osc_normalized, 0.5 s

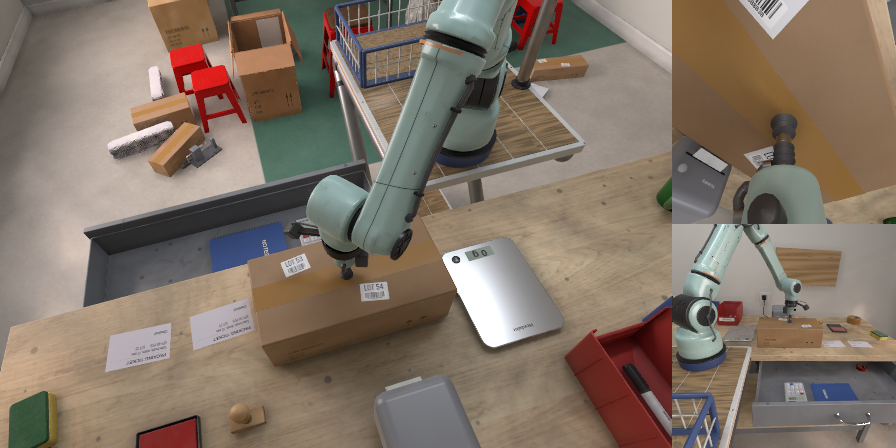R 559 -432 273, 0 0 -100, -93 36 0, 0. Camera 913 -503 926, -58 10 -81, 26 96 -7

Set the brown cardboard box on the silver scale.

[0.012, 0.040, 0.185, 0.000, 0.000, 0.000, 1.00]
